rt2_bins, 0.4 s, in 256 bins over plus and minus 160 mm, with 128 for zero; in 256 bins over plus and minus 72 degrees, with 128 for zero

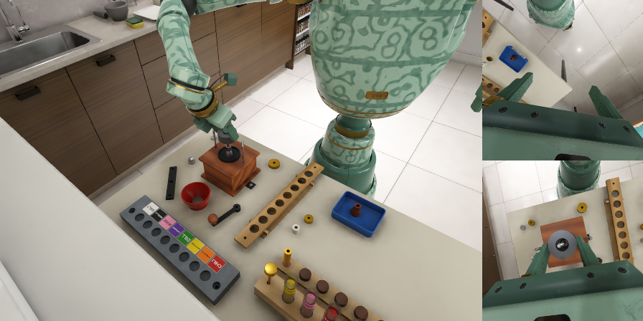R 316 -409 168, -38 24 -89, 54 84 0, 52. L 363 181 308, 0 1 -100, 0 100 1, 110. Base. Camera 917 -271 654, -71 -12 -70, -13 99 -4

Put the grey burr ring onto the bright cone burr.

0 128 127 87 128 128 128 159 128 128 128 128 128 128 0 128 128 128
